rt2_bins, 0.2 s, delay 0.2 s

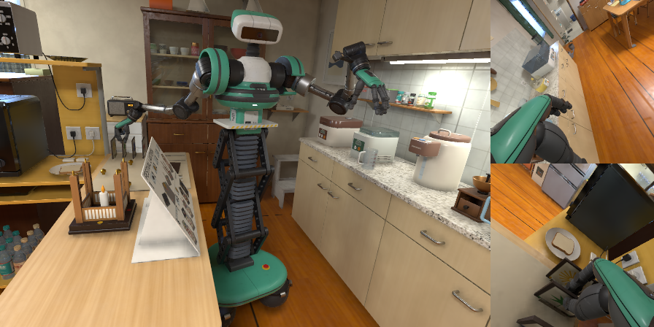R -498 -547 947, 0 0 -100, -24 -97 0, 3, tips 15 36 125, 24 53 126, 7 54 125, -10 40 66, -21 39 59. L 535 167 1268, 0 0 -100, -100 0 0, 96, tips 15 12 123, 21 -106 124, 4 -106 125, -13 -107 122, -28 -104 102. Base. Camera 1201 -677 1367, -83 46 -32, 47 88 6

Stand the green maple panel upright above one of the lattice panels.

0 128 128 144 128 128 128 255 128 129 127 128 128 128 128 128 128 128 128 127 128 128 128 128 128 128 128 128 128 0 128 128 128 128 128 128 128 128 128 128 128 128 128 128 128 128 128 128
